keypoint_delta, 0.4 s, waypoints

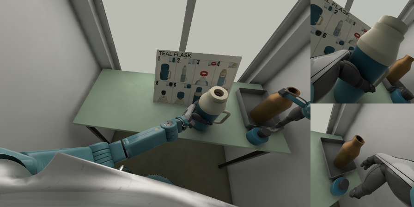R 515 444 222, 0 100 -1, 92 0 39, 79, tips 15 -1 124, 24 94 126, 6 94 125. L 251 533 300, 95 31 -3, -3 1 -100, 96, tips 16 -2 126, 22 -117 114, 5 -115 122. Camera 643, 0 82 57, 100 0 0

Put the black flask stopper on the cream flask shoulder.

R499574499500501496502500511t500500500i500500500m500500500 L499503501501500511499501488t499455496i501512505m498534502
